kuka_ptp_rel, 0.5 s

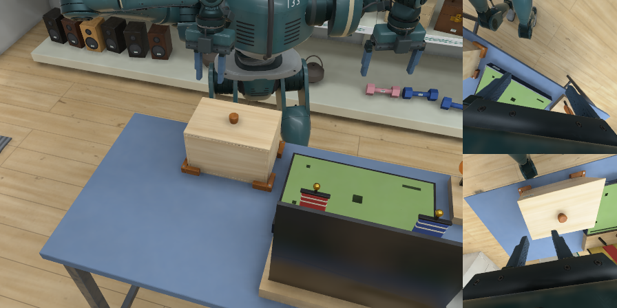R joints 127 49 -89 140 -65 94 -70, 280 -166 1026, 21 -7 -98, 34 94 1, 46. L joints -4 113 29 133 -57 91 -130, 280 290 1022, 0 0 -100, 0 100 0, 110. Torso joints 311. Base. Camera 1142 -146 1666, -68 2 -74, 5 100 -2

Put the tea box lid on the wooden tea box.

R: PTP_REL {A1 0.22, A2 0.65, A3 0.32, A4 0.44, A5 0.45, A6 0.25, A7 -0.10}
L: PTP_REL {A1 0.01, A2 0.05, A3 0.03, A4 0.03, A5 0.05, A6 -0.03, A7 0.04}
